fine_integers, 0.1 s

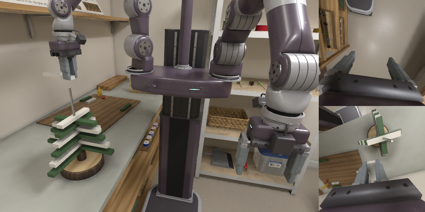R 276 -388 358, 1 -1 -100, 99 -13 1, 23. L 499 246 239, 0 0 -100, 0 100 0, 94. Base. Camera 867 81 531, -90 -19 -39, -22 98 2
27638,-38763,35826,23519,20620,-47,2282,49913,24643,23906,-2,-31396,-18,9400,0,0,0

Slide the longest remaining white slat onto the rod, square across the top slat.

29309,-35731,37022,22912,21516,118,0,49914,24638,23906,-2,-31406,-18,9400,20,-6,0
